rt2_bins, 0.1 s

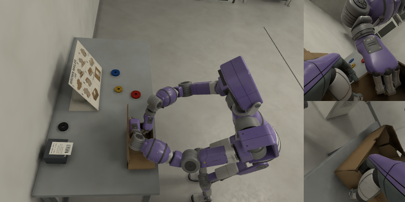R 577 -105 809, 39 -24 -89, -7 95 -29, 11, tips 13 34 124, 21 61 124, 4 59 124, -12 57 121. L 635 -71 873, 9 -42 -90, -6 90 -43, 32, tips 15 -21 124, 21 -64 124, 4 -72 125, -13 -73 121. Base. Camera 684 690 2054, -11 -63 -77, -99 4 11

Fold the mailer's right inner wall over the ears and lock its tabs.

0 129 129 130 130 127 129 212 128 127 128 128 128 128 128 128 128 128 129 128 124 144 135 128 128 128 161 128 129 128 128 123 129 128 126 128 128 127 128 128 128 128
